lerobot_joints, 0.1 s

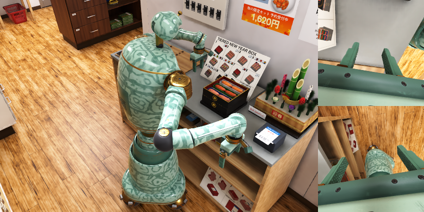R joints 105 135 -93 128 -130 114 -154, 165 -548 159, 1 0 -100, -94 -34 -1, 110. L joints 86 38 -74 121 130 -127 52, 411 136 169, 1 -1 -100, -96 -27 -1, 52. Torso joints 292. Base. Camera -406 -1123 1112, 30 70 -65, 91 -42 -4
{"right_j1.pos": 105.3, "right_j2.pos": 134.6, "right_j3.pos": -92.7, "right_j4.pos": 127.6, "right_j5.pos": -129.9, "right_j6.pos": 114.2, "right_j7.pos": -154.4, "right_grip.pos": 100, "left_j1.pos": 86.0, "left_j2.pos": 37.9, "left_j3.pos": -73.8, "left_j4.pos": 120.9, "left_j5.pos": 129.9, "left_j6.pos": -127.3, "left_j7.pos": 51.6, "left_grip.pos": 47, "t1.pos": 292.1, "forward.pos": 0.0, "left.pos": 0.0, "turn_left.pos": 0.0}

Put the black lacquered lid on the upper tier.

{"right_j1.pos": 105.3, "right_j2.pos": 134.6, "right_j3.pos": -92.7, "right_j4.pos": 127.6, "right_j5.pos": -130.0, "right_j6.pos": 114.2, "right_j7.pos": -154.4, "right_grip.pos": 100, "left_j1.pos": 83.6, "left_j2.pos": 48.4, "left_j3.pos": -71.5, "left_j4.pos": 127.2, "left_j5.pos": 130.8, "left_j6.pos": -126.9, "left_j7.pos": 47.5, "left_grip.pos": 47, "t1.pos": 291.9, "forward.pos": 0.0, "left.pos": 0.0, "turn_left.pos": 0.0}
